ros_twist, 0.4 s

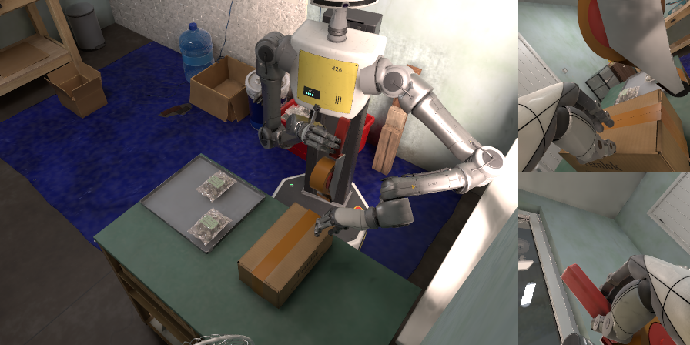R 407 153 1138, 22 97 4, 75 -20 63, 18, tips 15 29 134, 26 66 136, 7 61 135, -12 54 130. L 571 206 921, 15 -41 -90, -31 84 -43, 22, tips 16 -35 135, 28 -72 139, 7 -74 137, -12 -83 134. Base. Camera 1318 389 2003, -59 -33 -73, -47 88 -3

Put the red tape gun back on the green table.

right_twist: {linear: {x: 0.231, y: -0.021, z: 0.016}, angular: {x: -0.09, y: 0.34, z: -0.05}}
right_gripper: {position: 0.003}
right_thumb: {thumb_x: 0.002, thumb_y: 0.000, thumb_z: 0.000}
right_index: {index_x: 0.000, index_y: 0.000, index_z: 0.000}
right_middle: {middle_x: 0.000, middle_y: 0.000, middle_z: 0.000}
right_ring: {ring_x: 0.000, ring_y: 0.000, ring_z: 0.000}
left_twist: {linear: {x: 0.145, y: 0.134, z: 0.059}, angular: {x: 0.37, y: 0.15, z: 0.18}}
left_gripper: {position: 0.104}
left_thumb: {thumb_x: -0.007, thumb_y: 0.069, thumb_z: -0.043}
left_index: {index_x: -0.006, index_y: -0.100, index_z: -0.061}
left_middle: {middle_x: -0.004, middle_y: -0.086, middle_z: -0.053}
left_ring: {ring_x: 0.000, ring_y: -0.065, ring_z: -0.045}
cmd_vel: {linear: {x: 0.000, y: 0.000}, angular: {z: 0.000}}
